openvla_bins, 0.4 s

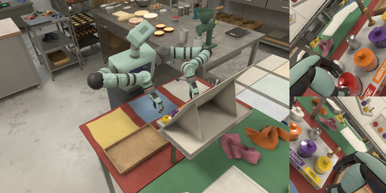R 79 75 1296, 7 79 62, 59 46 -66, 34, tips 12 16 105, 20 63 105, 5 63 105. L 314 19 1391, 7 78 62, -41 -54 73, 34, tips 13 -16 104, 20 -63 106, 5 -62 105. Base. Camera 1828, -7 -78 -62

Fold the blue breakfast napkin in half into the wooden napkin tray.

128 128 128 128 128 128 107 128 128 128 128 128 128 128 128 128 108 109 121 127 115 118 107 128 128 128 128 128 128 128 128 128 128 128 128
